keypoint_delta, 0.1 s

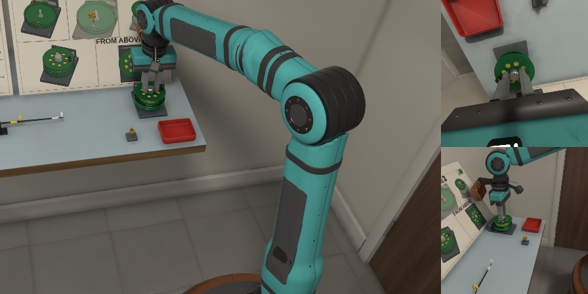R -32 967 1166, 0 100 0, -95 0 -32, 21. Camera 1030, 12 70 70, 99 -16 0

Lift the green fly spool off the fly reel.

R500496500481501494521501507
